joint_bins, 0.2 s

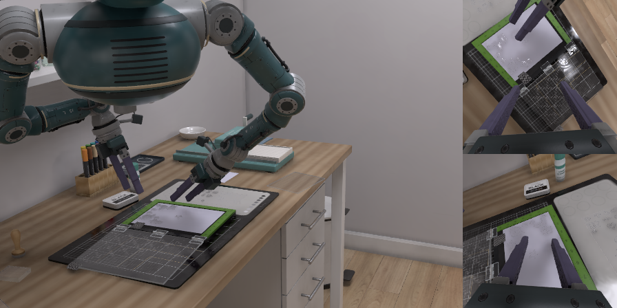R joints 3 48 -55 86 -105 5 -17, 298 -162 818, 53 50 -68, 43 -85 -29, 45. L joints 33 17 -68 99 -131 82 -9, 230 -19 893, -11 -29 -95, -96 -21 17, 80. Torso joints 683. Camera -1189 189 1410, 91 -30 -30, -33 -94 -3

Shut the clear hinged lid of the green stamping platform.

167 142 68 128 94 96 209 145 122 131 131 123 138 111 109 255 129
